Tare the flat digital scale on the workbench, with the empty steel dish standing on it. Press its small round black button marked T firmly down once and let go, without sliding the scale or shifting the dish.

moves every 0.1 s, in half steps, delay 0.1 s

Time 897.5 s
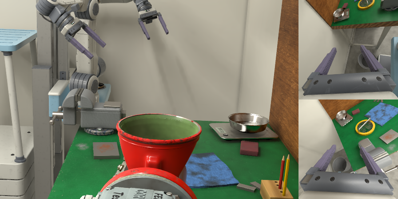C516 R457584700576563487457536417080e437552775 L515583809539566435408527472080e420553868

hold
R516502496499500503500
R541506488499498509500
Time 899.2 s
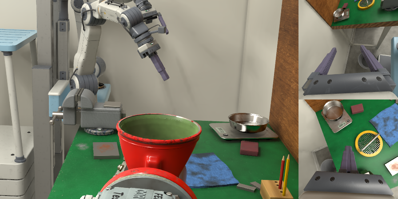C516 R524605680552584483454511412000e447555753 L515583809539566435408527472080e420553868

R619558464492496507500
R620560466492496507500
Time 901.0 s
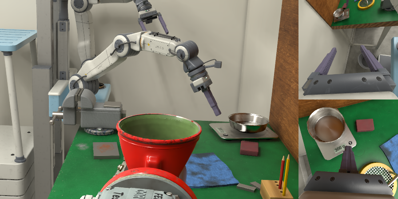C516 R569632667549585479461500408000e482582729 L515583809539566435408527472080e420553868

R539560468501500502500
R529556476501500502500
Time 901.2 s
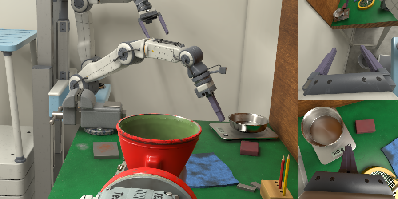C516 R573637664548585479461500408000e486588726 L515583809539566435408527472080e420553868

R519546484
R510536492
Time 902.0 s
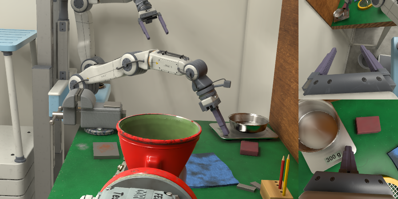C516 R576647661548585479461500408000e491598722 L515583809539566435408527472080e420553868

hold
R498492501
R495470504
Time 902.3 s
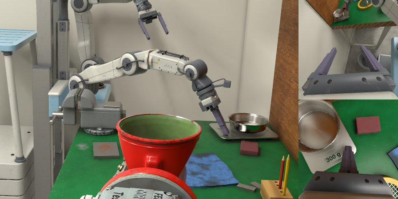C516 R576647661548585479461500408000e491598722 L515583809539566435408527472080e420553868

R485432512
R474400521500500500540
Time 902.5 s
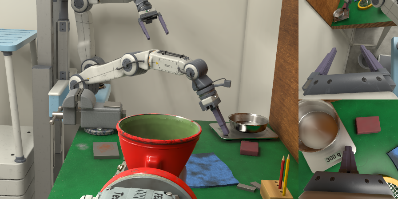C516 R576646661547586480461500408000e491598722 L515583809539566435408527472080e420553868

R457386534500500500540
R442392544500500500540
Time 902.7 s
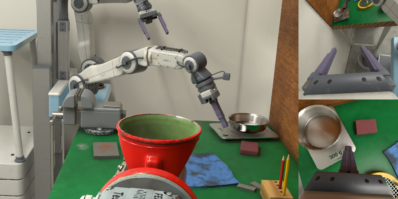C516 R574638662547586480461500408002e489595723 L515583809539566435408527472080e420553868

R436406551500500500540
R436424551500500500538
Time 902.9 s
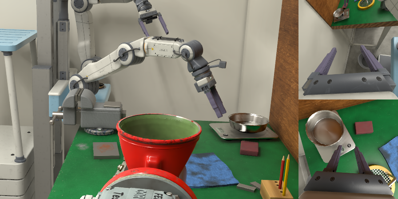C516 R570628666547586480461500408042e485586727 L515583809539566435408527472080e420553868

R448446542
R460464531
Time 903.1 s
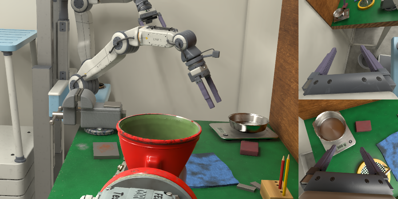C516 R564621670548585479461500408080e479577732 L515583809539566435408527472080e420553868

R477480518
R488492509
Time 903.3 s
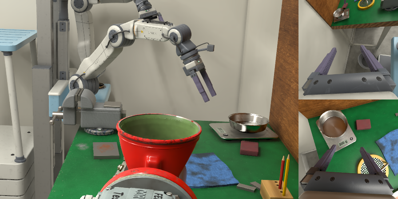C516 R560617673548585479461500408080e475572735 L515583809539566435408527472080e420553868

hold
hold
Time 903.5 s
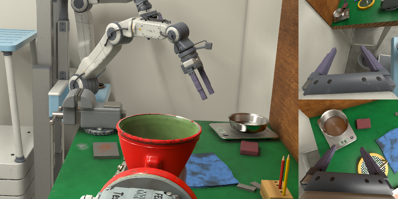C516 R559616674548585479461500408080e474571736 L515583809539566435408527472080e420553868

hold
hold
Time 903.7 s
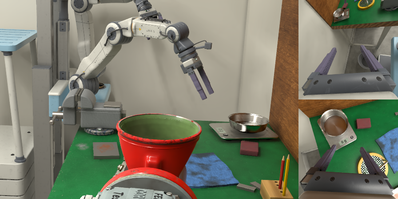C516 R559616674548586479461500408080e474571736 L515583809539566435408527472080e420553868

hold
hold
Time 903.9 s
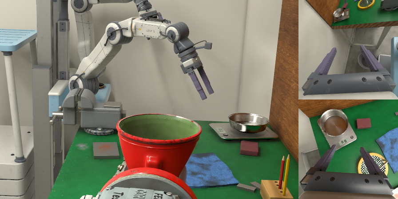C516 R559616674547586480461500408080e474571736 L515583809539566435408527472080e420553868

hold
hold
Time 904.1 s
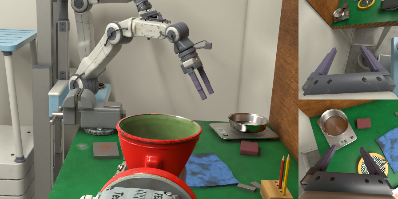C516 R559616674547586480461500408080e474571736 L515583809539566435408527472080e420553868

hold
hold
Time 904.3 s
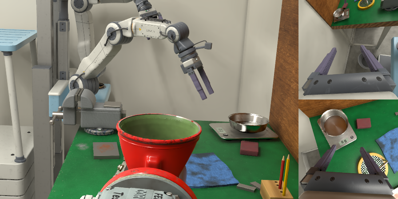C516 R559616674547586480461500408080e474571736 L515583809539566435408527472080e420553868

done
